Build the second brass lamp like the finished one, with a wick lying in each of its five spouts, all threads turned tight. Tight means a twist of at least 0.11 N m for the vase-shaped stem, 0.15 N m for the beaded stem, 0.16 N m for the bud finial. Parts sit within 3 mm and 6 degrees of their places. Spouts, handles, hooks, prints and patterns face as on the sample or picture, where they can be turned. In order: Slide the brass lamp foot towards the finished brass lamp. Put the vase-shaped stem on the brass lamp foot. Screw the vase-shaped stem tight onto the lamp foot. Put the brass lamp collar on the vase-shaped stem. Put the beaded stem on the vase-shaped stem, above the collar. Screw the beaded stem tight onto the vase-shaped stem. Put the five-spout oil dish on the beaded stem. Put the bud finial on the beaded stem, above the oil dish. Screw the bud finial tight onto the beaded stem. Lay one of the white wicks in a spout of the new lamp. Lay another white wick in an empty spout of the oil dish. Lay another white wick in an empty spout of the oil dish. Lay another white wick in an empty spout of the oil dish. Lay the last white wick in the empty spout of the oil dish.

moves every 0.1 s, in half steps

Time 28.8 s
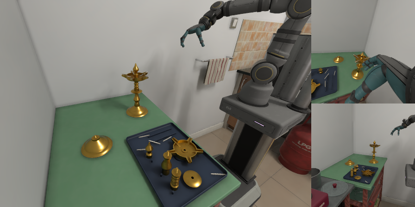C529 R546517440488585449402500522080t512479599i518580606m503572605e641476416

Ri500487501
Ri500491500
Ri500494499
Ri500495499
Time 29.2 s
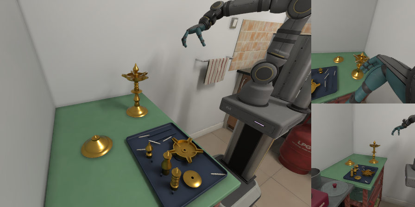C529 R546517440488585449402500522075t512477598i518567607m503563605e641476416

Ri500496499
Ri500498499
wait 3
B506495500
B515488499
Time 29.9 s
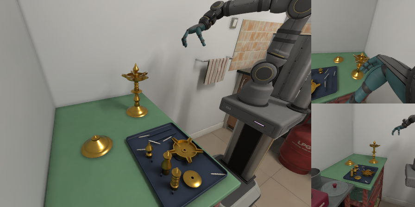C529 R545516440488585449402499522073t512477597i518562605m503562605e641476416

B527478498
B536470497
B545463497
B550458496
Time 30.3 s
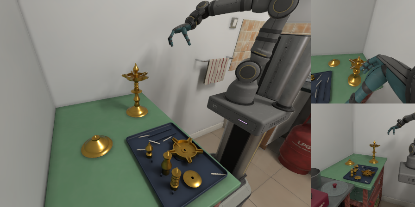C529 R526517444488585449403500523073t512477597i518562605m503562605e624476419

B553456496
B552457496
B548460497
B542465497
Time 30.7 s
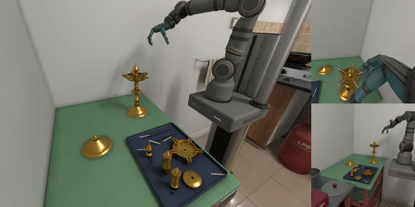C529 R502517449487585449403500524073t512477597i518562605m503562605e598476423

B534472498
B524481498
R502498497 B513490499
hold
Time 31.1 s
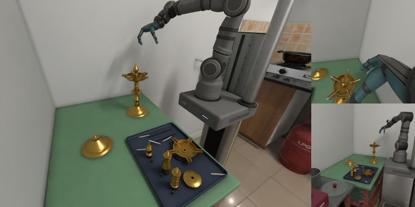C529 R489517452487585449403500524073t512477597i518562605m503562605e584476426

hold
hold
hold
hold
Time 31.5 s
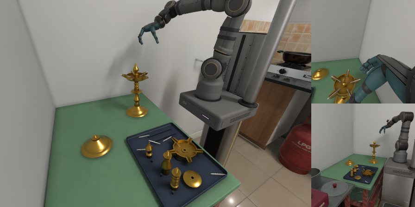C529 R489517452487585449403500524073t512477597i518562605m503562605e584476425

R485504479500494500500
R474510455500486500500
R458526428500476500500
R449544413500470500500
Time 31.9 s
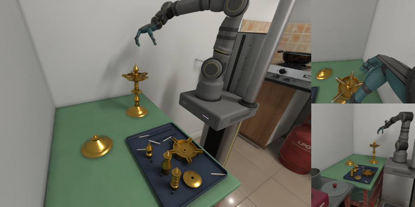C529 R485519444492585448401500516073t512477597i518562605m503562605e583476426

R443558404500462500500
R440566400500458500500
R442570401500456500500
R442572401500456500500
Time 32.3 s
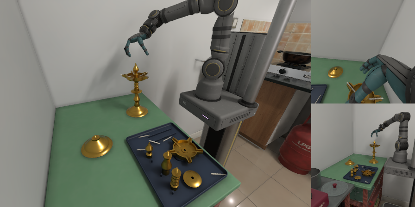C529 R476530428505585448400500491073t512477597i518562605m503562605e573476431

R445572403500456500500
R445572403499454502500
R447574405499454502500
R446576406499454502500
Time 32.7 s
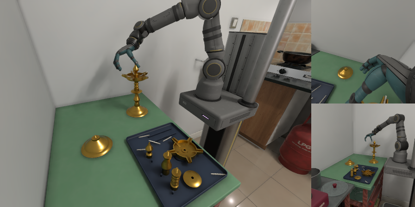C529 R468541413517585450405500468073t512477597i518562605m503562605e557479435

R444576405500456500500
R444578405500456500500
R447578405500458500500
R449580406501462503500
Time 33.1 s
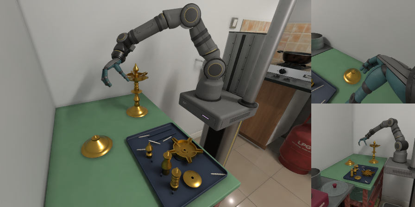C529 R458556395531585457419500441073t512477597i518562605m503562605e539488436

R450580407507468507500
R452580408516474515500
R455580410524482522500
R459580412528492530500
